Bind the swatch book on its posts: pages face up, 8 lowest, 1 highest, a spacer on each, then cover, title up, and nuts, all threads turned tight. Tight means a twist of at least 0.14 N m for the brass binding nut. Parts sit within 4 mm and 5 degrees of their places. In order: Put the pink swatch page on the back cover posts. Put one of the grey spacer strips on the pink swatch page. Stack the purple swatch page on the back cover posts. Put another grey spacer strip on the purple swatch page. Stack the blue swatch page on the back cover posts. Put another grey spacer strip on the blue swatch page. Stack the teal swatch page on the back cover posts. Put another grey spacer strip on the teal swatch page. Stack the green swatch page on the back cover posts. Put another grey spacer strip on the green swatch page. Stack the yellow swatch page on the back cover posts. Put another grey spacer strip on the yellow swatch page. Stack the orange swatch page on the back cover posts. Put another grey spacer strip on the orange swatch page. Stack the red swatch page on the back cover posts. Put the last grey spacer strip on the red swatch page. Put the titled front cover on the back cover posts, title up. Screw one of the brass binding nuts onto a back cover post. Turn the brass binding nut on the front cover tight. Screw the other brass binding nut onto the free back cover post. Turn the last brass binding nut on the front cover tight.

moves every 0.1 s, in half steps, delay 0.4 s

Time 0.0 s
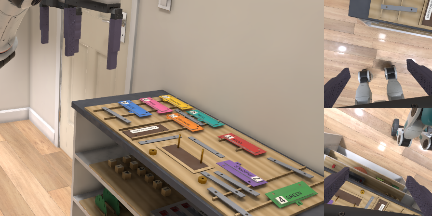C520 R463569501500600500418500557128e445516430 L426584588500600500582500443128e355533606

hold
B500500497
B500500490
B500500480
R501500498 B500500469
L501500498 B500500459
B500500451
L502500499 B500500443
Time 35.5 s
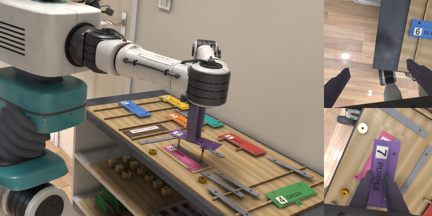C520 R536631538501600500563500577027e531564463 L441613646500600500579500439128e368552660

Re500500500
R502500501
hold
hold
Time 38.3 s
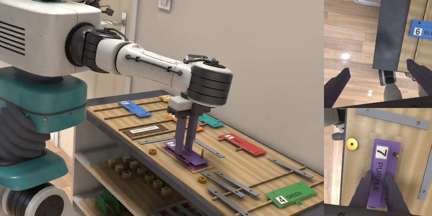C520 R531642538499600500580501559027e532564464 L441614646500600500579500439128e368552660

hold
hold
R500500500500500500510
R500500500500500500508
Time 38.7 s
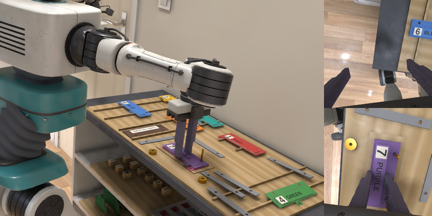C520 R531644538499600500581501559027e532564464 L441614646500600500579500439128e368552660

hold
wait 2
R500488500
R499474502
R496454507500490500500
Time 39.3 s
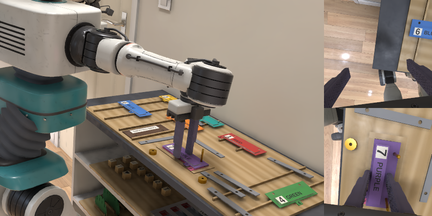C520 R531644538499600500581501559035e533564464 L441614646500600500579500439128e368552660

R491436516500474500500
R481446532500450500500
R471472548500424500500
R466490559498410499500
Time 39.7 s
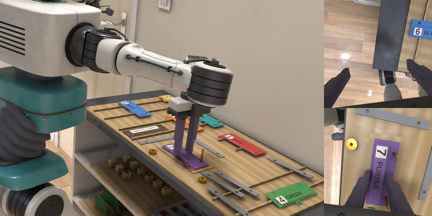C520 R531641538499600500580501559035e532564464 L441614646500600500579500439128e368552660

R465500563500406500500
R465514563500404500500e536502576
R463526561502406501500e527506578
R467536555502414501500e520512572
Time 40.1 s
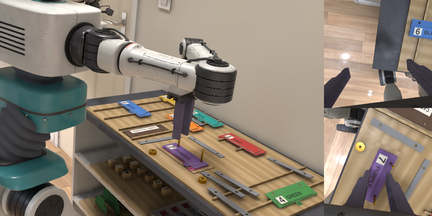C520 R527631545500600500553500585035e537564471 L441614646500600500579500439128e368552660

R471542548500424500500e516516562
R481532532500450500500e510512542
R491518516502476501500e504504518
R498508506502492501500
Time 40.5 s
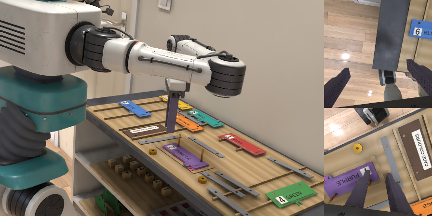C520 R519633559500600500484500599035e544565488 L441613646500600500579500439128e368552660

hold
hold
hold
hold
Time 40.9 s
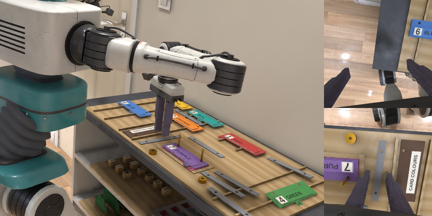C520 R515640566500600500446500584035e547568498 L441614646500600500579500439128e368552660

R501510498500500500491
R501518498
R500522500
R500522500
R500518500
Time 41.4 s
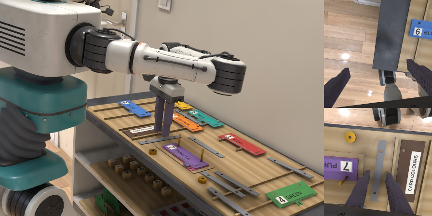C520 R515640566500600500446500584035e547568498 L441614646500600500579500439128e368552660

R500510500
hold
hold
hold
